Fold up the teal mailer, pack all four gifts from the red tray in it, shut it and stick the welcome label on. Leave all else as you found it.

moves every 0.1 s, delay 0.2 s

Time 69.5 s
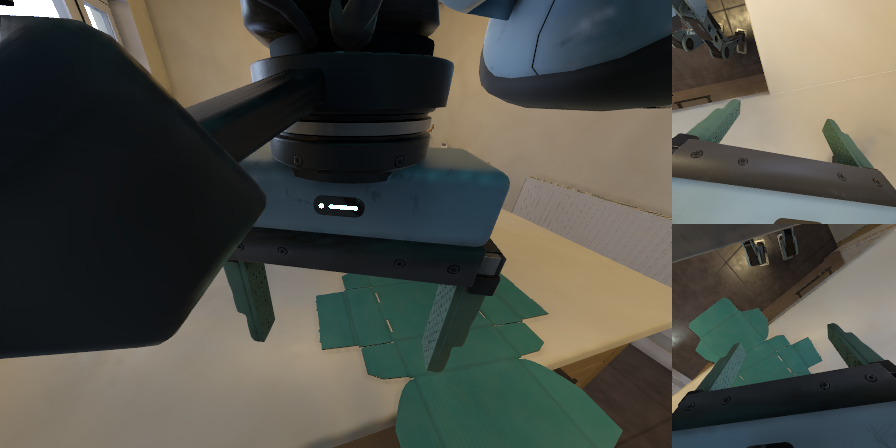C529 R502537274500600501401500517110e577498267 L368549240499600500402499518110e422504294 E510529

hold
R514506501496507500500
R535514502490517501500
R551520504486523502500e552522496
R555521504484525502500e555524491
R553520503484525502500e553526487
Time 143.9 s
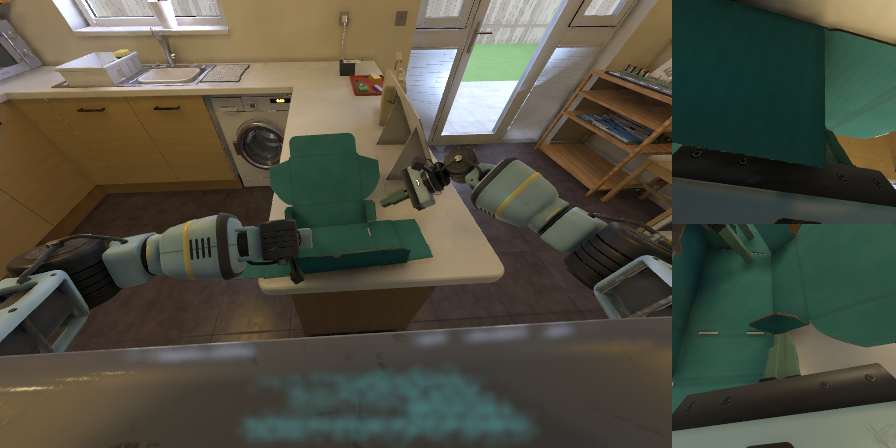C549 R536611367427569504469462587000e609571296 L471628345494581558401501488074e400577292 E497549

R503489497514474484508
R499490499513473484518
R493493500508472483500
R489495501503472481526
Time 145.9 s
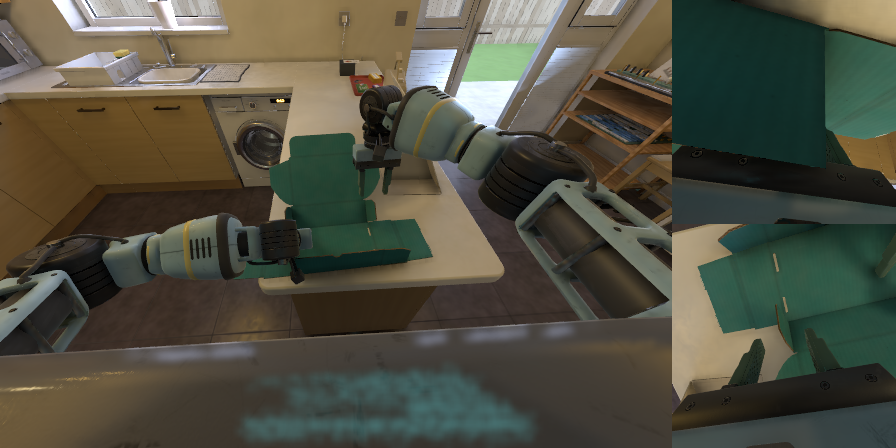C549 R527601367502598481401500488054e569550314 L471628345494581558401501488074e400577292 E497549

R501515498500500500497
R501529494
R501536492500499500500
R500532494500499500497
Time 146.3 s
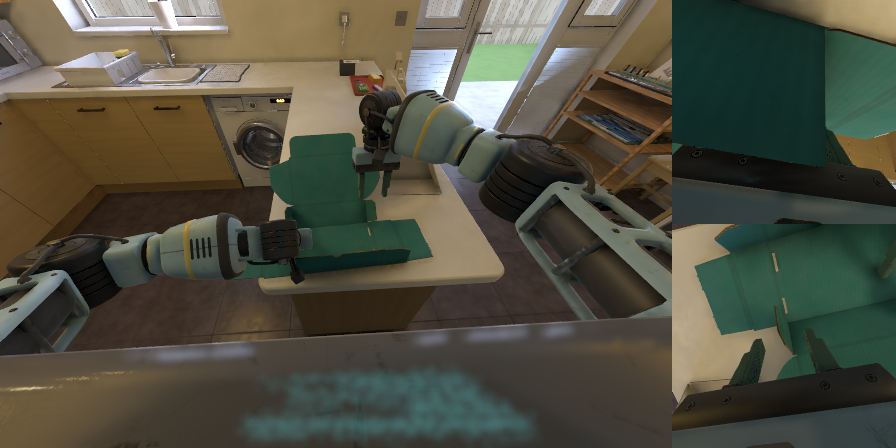C549 R527608365502598481401500488051e571553314 L471628346494581558401501488074e400577292 E497549

R499530495
R498526495
R498516498
hold
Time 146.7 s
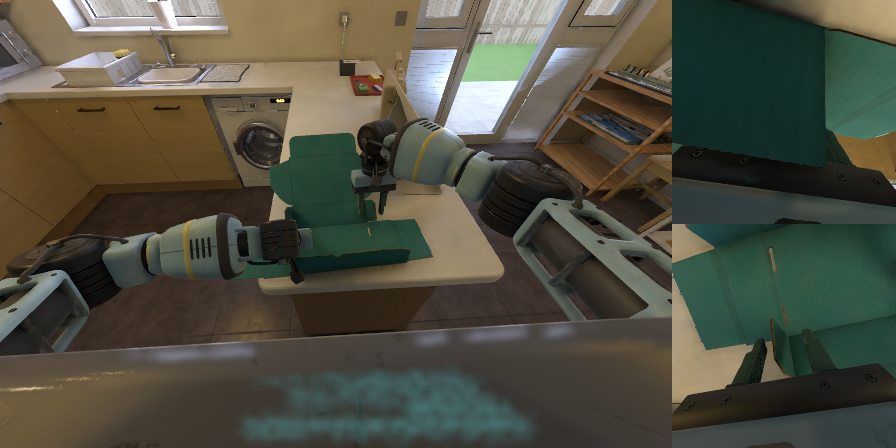C549 R527620362503598481401500487048e572559313 L471628345494581558401501488074e400577292 E497549

hold
R500500501500500501497
hold
R500501501500500500497
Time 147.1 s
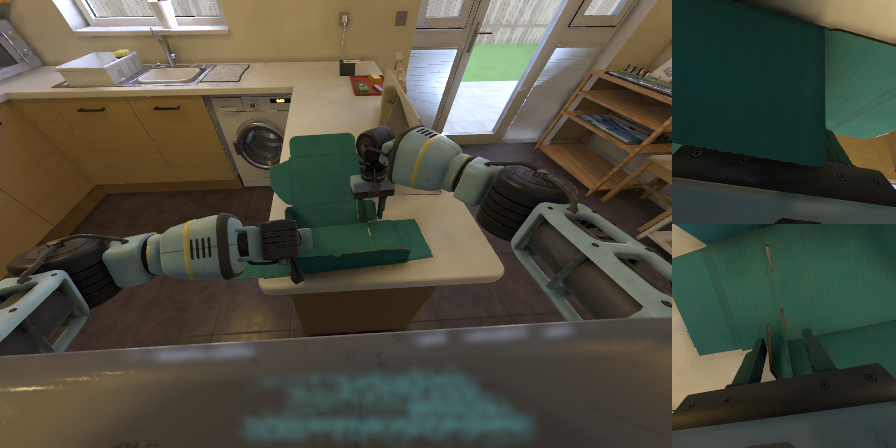C549 R526621362502598481401500487045e573560313 L471628345494581558401501488074e400577292 E497549

hold
R500501501500500500497
hold
R500501501500500500497
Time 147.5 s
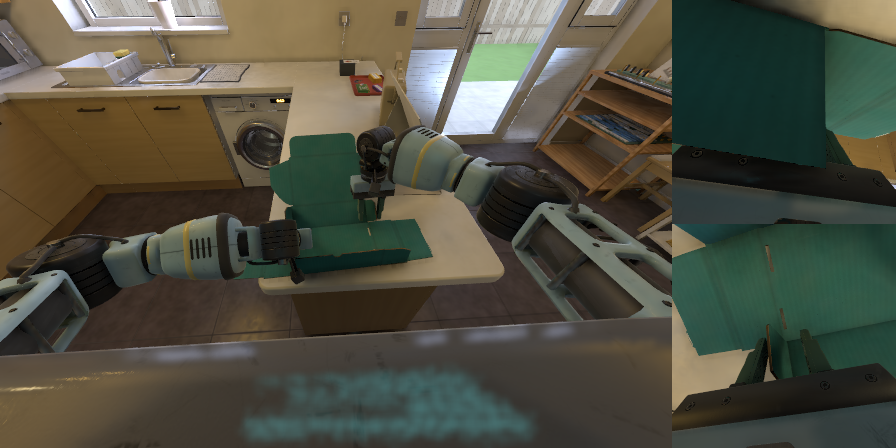C549 R526621362502598481401500487039e573560313 L471628345494581558401501488074e400577292 E497549

hold
R500501501500500500497
hold
R500500501500500500497
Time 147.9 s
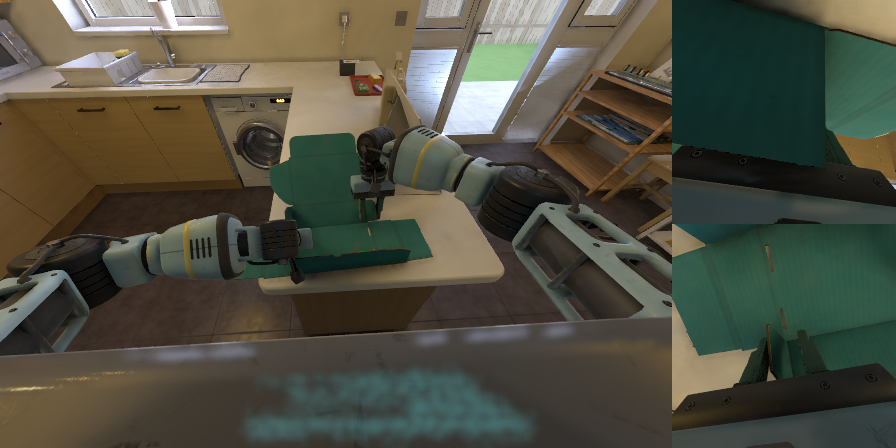C549 R526621362502598482401500487033e573560313 L471628345494581558401501488074e400577292 E497549

hold
R500501501500500500497
R501501501
R501501501499500500497
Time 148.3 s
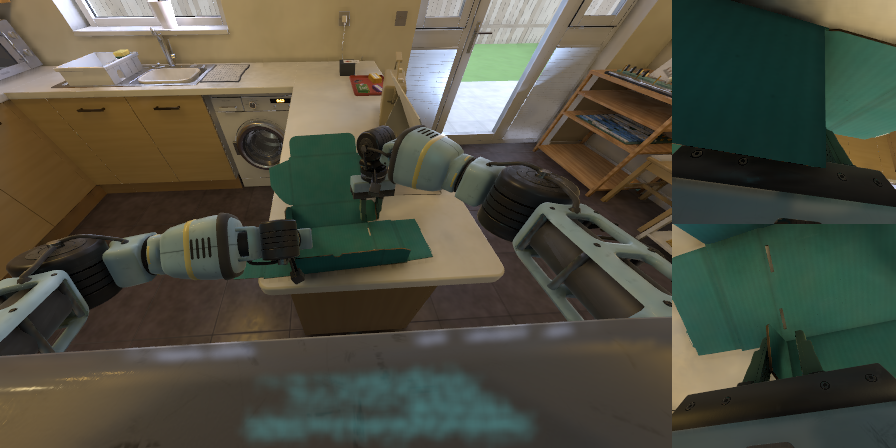C549 R526621362502598482401500487027e573560313 L471628345494581558401501488074e400577292 E497549

hold
R499501501500500500497
hold
R500501501500500500497
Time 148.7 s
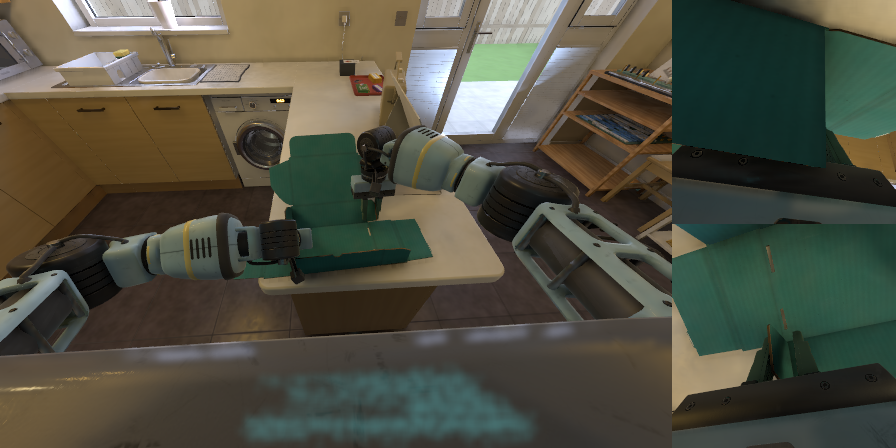C549 R526621362502598481401500487021e573560313 L471628345494581558401501488074e400577292 E497549

hold
R500501501500500500497
hold
R500500501500500500497
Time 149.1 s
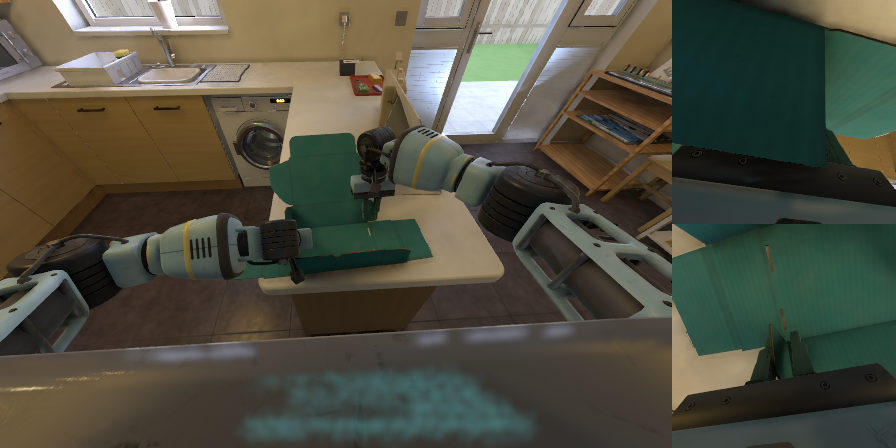C549 R526621362502598482401500487015e573560313 L471628345494581558401501488074e400577292 E497549

hold
R500501501499500500497
hold
R500501501500500500497
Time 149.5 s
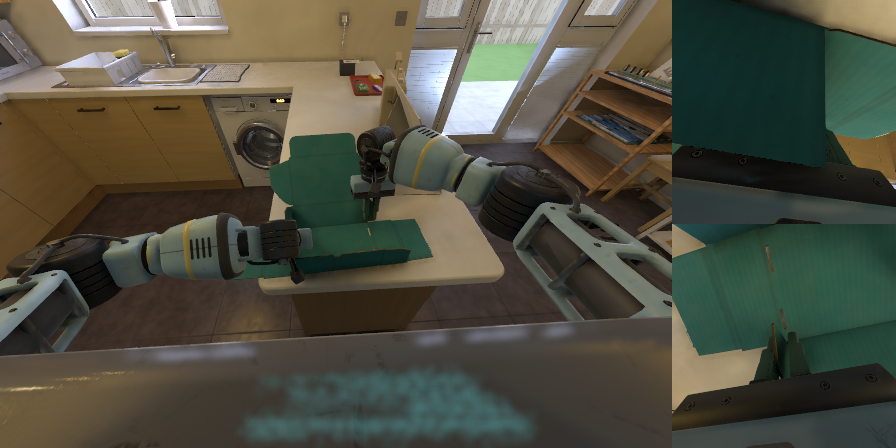C549 R526621362502598481401500487009e573560313 L471628345494581558401501488074e400577292 E497549

hold
R500500501500500500497
hold
hold
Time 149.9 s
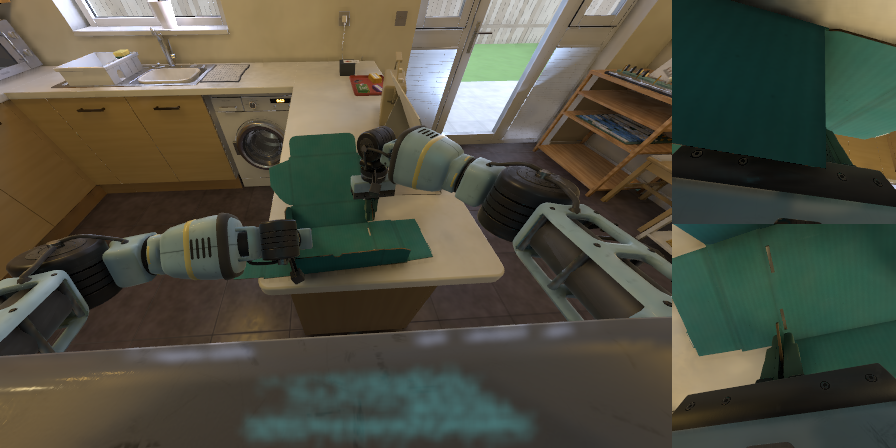C549 R526621362502598481401500487002e573560313 L471628345494581558401501488074e400577292 E497549

R500501501500500500507
R500501501501500500500
R500502499507500501500
R501503496513500502500
R501504494515500502507
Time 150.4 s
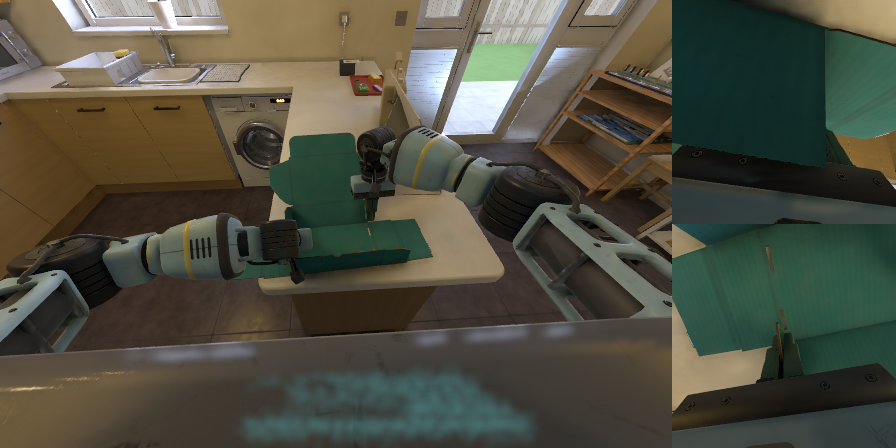C549 R526621362502599483401500487003e576560312 L471628345494581558401501488074e400577292 E497549

R501504493514500502500
R500505494514499502500
R500507494515499502500
R500507493515499502500
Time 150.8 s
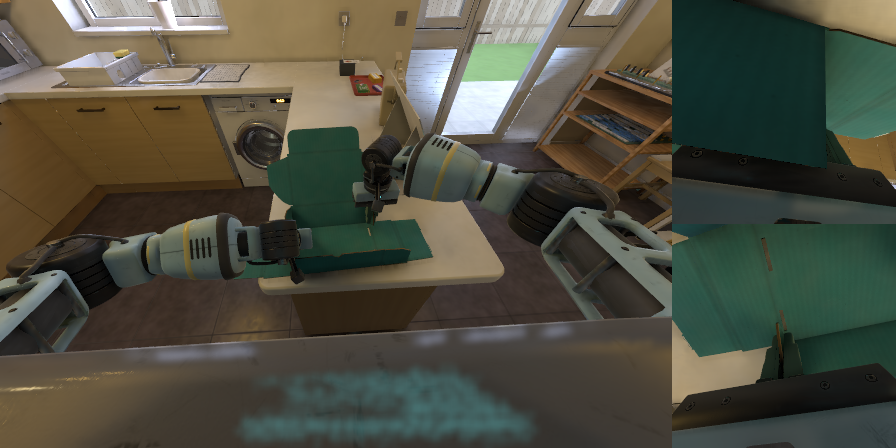C549 R527622360499600507401500488003e589561309 L471628345494581558401501488074e400577292 E497549

R500508493514499502500
R499509494513499502500
R499510494513499502500
R499511494514499503500
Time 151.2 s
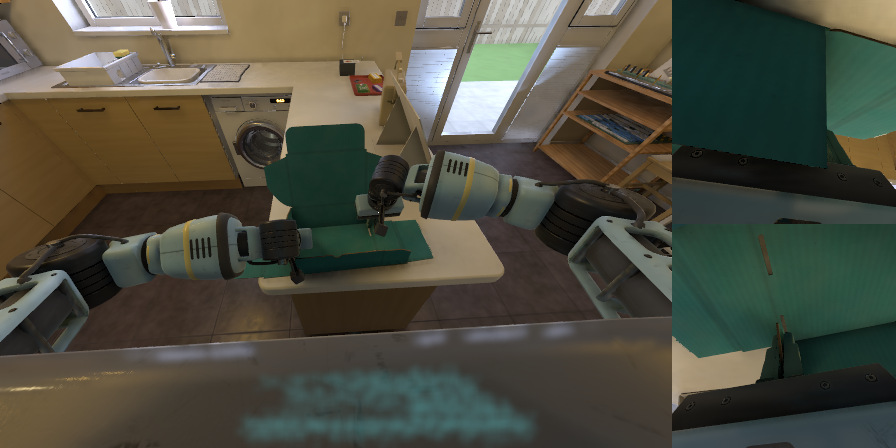C549 R527624358497595531401500488003e597563305 L471628345494581558401501488074e400577292 E497549

R499511495513499503507
R498508496507499502500e505504496
hold
hold
